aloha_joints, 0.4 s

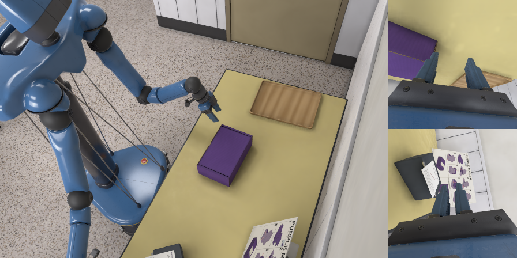R joints 73 28 62 90 -99 0, 432 -617 893, 90 43 0, 0 0 100, 16. L joints -8 18 108 -3 -100 6, 597 158 853, 43 0 -90, 0 100 0, 56. Torso joints 570. Base. Camera 861 -844 2189, -21 55 -81, 97 22 -11
[-0.134, 0.308, 1.884, -0.058, -1.749, 0.108, 0.60, 1.277, 0.485, 1.083, 1.573, -1.719, -0.007, 0.17, 0.570, 0.000, 0.000, 0.000]

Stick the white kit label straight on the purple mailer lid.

[-0.135, 0.316, 1.892, -0.058, -1.765, 0.107, 0.60, 1.277, 0.483, 1.103, 1.576, -1.719, 0.012, 0.17, 0.557, 0.000, 0.000, 0.000]
